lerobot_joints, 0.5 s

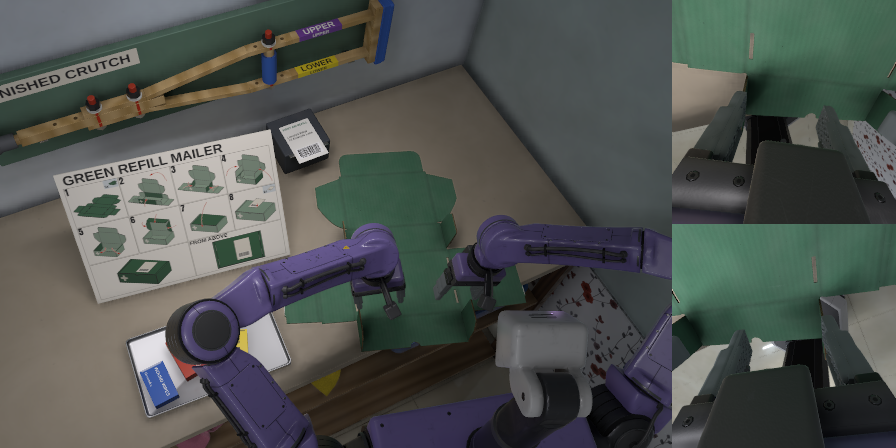R joints 146 36 45 124 -32 -67 82, 395 -101 905, 1 17 -99, -7 -98 -17, 72. L joints 128 36 63 117 -37 -78 87, 407 61 906, -1 -17 -99, -7 -98 17, 72. Torso joints 624. Base. Camera -110 333 2110, 50 -15 -85, -19 -98 7
{"right_j1.pos": 145.8, "right_j2.pos": 36.2, "right_j3.pos": 45.4, "right_j4.pos": 123.7, "right_j5.pos": -31.7, "right_j6.pos": -66.8, "right_j7.pos": 82.4, "right_grip.pos": 76, "left_j1.pos": 128.0, "left_j2.pos": 36.0, "left_j3.pos": 63.4, "left_j4.pos": 117.2, "left_j5.pos": -37.4, "left_j6.pos": -78.4, "left_j7.pos": 87.5, "left_grip.pos": 76, "t1.pos": 624.5, "forward.pos": 0.0, "left.pos": 0.0, "turn_left.pos": 0.0}

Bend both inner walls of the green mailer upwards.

{"right_j1.pos": 143.6, "right_j2.pos": 46.6, "right_j3.pos": 36.1, "right_j4.pos": 117.4, "right_j5.pos": -37.9, "right_j6.pos": -76.8, "right_j7.pos": 70.6, "right_grip.pos": 89, "left_j1.pos": 124.8, "left_j2.pos": 44.9, "left_j3.pos": 57.2, "left_j4.pos": 109.9, "left_j5.pos": -41.2, "left_j6.pos": -86.9, "left_j7.pos": 73.9, "left_grip.pos": 88, "t1.pos": 624.6, "forward.pos": 0.0, "left.pos": 0.0, "turn_left.pos": 0.0}
